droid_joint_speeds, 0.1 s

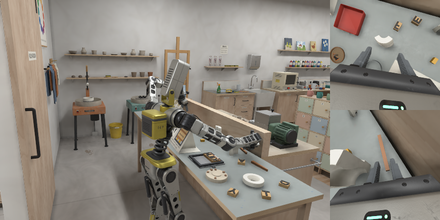R joints 55 28 -36 44 -93 65 -70, 651 -233 52, 40 62 -67, 86 -51 5, 28. L joints -28 133 15 96 -78 47 23, 532 415 255, 48 19 -86, -5 -97 -25, 70. Torso joints 473. Base. Camera -835 -1272 745, 54 81 -23, 83 -55 2

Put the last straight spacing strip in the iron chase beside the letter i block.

[0.02, -0.12, -0.01, -0.25, 0.01, -0.07, -0.17, 0.74, 0.00, 0.00, 0.00, -0.01, 0.00, 0.00, -0.01, 0.36, -0.001, 0.000, 0.000, 0.00]
